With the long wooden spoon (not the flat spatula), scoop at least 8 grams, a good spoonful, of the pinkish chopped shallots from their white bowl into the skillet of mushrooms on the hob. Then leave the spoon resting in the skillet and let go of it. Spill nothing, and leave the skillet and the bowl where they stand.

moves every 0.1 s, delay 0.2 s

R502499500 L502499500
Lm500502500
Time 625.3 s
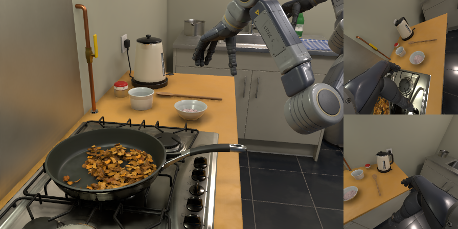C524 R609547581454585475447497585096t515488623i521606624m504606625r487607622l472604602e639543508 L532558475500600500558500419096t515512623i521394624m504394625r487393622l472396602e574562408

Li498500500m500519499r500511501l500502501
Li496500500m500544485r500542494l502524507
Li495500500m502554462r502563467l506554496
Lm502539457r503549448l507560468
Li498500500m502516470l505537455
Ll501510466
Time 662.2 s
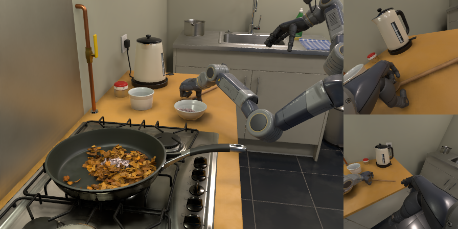C524 R609566581455585475447497585096t515488623i521606624m504606625r487607622l472604602e639562507 L521625580496594533578524442023t517482606i517431607m506456573r490459564l479462557e574607478

L507492508492496506500t500495500
L509493511489495508500t500493500r500500501l500499501
L511494513488495509500t499494500
L512495514490495508500
L511497513493496506500
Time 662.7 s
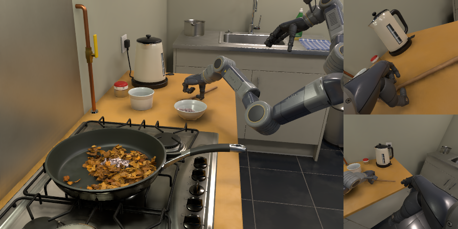C524 R609566581455585475447497585096t515488623i521606624m504606625r487607622l472604602e639562507 L523623583484597518579524443019t518478607i517431607m506456574r490460566l479461559e573603485

L509499510496498503500t500499500
L506500506
L504500502499500501500
L502499501500500501500
hold
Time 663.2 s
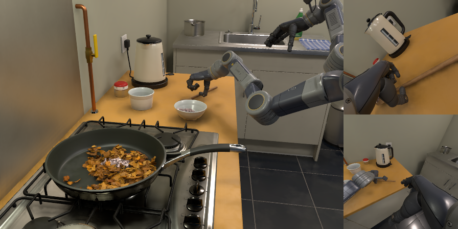C524 R609566581455585475447497585096t515488623i521606624m504606625r487607622l472604602e639562507 L527623588477597508580524445016t517475607i517431607m506456574r490460566l479461559e575599494

hold
L502499499
L502500498500503500500
L502501498500505500500e496500494
L502501498500506500500
L503501499500506500500
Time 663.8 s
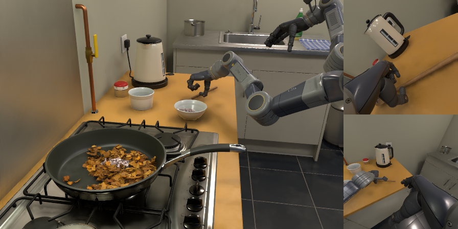C524 R609566581455585475447497585096t515488623i521606624m504606625r487607622l472604602e639562507 L527623588476597509578524443016t517475607i517431607m506456574r490460566l479461559e575599493

L502503499500504500500
L502504500
L502505500
L502505500
L501504500
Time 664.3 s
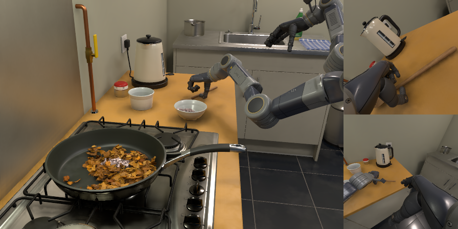C524 R609566581455585475447497585096t515488623i521606624m504606625r487607622l472604602e639562507 L528625588477597511574524437016t517475607i517431607m506456574r490460566l479461559e574600490

L501504499
L501499500
hold
L501499500
hold
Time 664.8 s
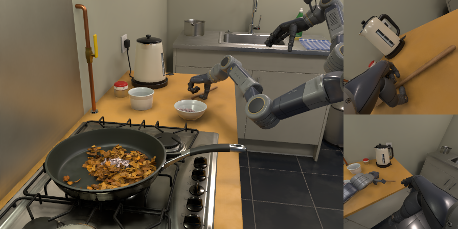C524 R610566581455585475447497585096t515488623i521606624m504606625r487607622l472604602e639562507 L528626588477597511574524437016t517475606i517431607m506456574r490460566l479461559e575600491

hold
hold
L501502499
L501505499
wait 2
Lt500501500
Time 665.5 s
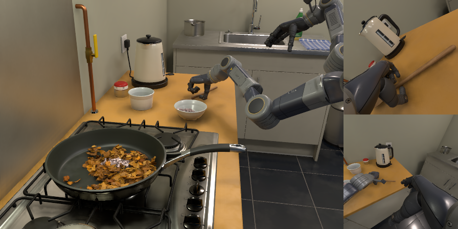C524 R610566581455585475447497585096t515488623i521606624m504606625r487607622l472604602e639562507 L528626588477597511574525437016t517475606i517431607m506456574r490460566l479461559e575601490

hold
L501504499t501497500i500504500
Lt501496500
Li500504500
L500504500t501496500i501505500
hold
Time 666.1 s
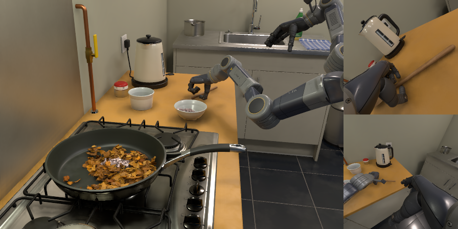C524 R610566581455585475447497585096t515488623i521606624m504606625r487607622l472604602e639562507 L528626588478597510574524437013t517473606i517435607m506456574r490460566l479461559e575601491

Lt501496500i501505501
Li500505501
Lt501496500i500505500
Lt500495500i500506500
Li501506499
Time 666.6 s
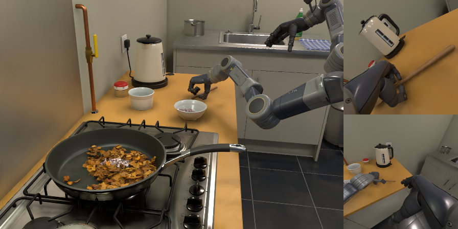C524 R610566581455585475447497585096t515488623i521606624m504606625r487607622l472604602e639562508 L528626588478597510574524437006t517470607i518442609m506456574r490460566l479461559e575601491

Lt501495499i501505499
Lt501498498i501503498
Lt501494496i501507495m500500497r500500498l500500498
Lt502489495i502511493r500500497l501500497
Lt502489494i503512492m500500497r500500497
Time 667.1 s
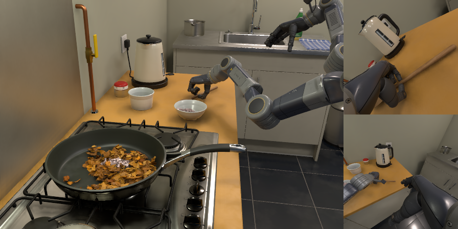C524 R609566581455585475447497585096t515488623i521606624m504606625r487607622l472604602e639562508 L528627588477597511574524437001t517467606i519446608m506456574r490460566l479461559e575601491

Lm500500497r500500497l501499497
Lm500500497r500500497
Lm500500497r500500497l500500498
Lm500500497r500500497l500500498
Lt501487493i503514491m500500497l500500498
L501499499t502483490i504518487m500500497r500499497l500499498
L501496499t502482489i504519486m500500497
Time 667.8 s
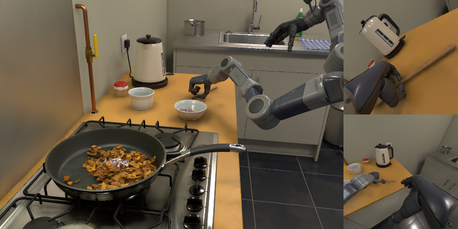C524 R610566581455585475447497585096t515488623i521606624m504606625r487607622l472604602e639562507 L528627588477597511574524437000t517466606i519446608m507456568r490460560l479460554e575601490

L501488500t503480488i505520485l500499499
L502480500501500500500m500499498r499499499l500499499
L503473498502500500500
L502469495504500500500t502480488r500499499
L503465491507500500500
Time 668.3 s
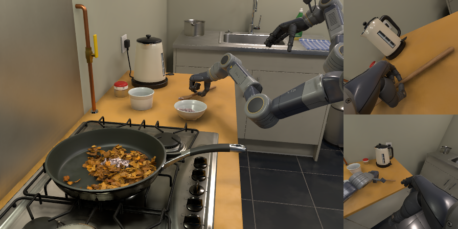C524 R609566581455585475447497585096t515488623i521606624m504606625r487607622l472604602e639562507 L528623588477597511574524438000t518466606i519446608m507456563r490459557l478459551e574600491

L505464486509499499500
L508467479512499498500e495508480
L509471473514499498500
L509475469515498498500
L509479466514498497500
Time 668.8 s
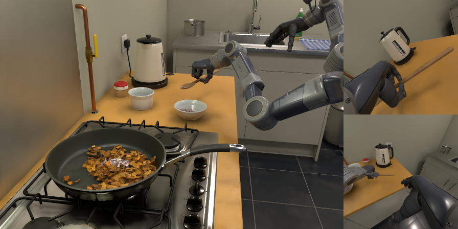C524 R609566581455585475447497585096t515488623i521606624m504606625r487607622l472604602e639562507 L530605583479594525575532442000t518465606i519446608m507455563r490458556l478459551e571601485

L509481467514498496500
L508481470515498494500
L506482475516498493500
L504483481515499492500
L503484485514499490500
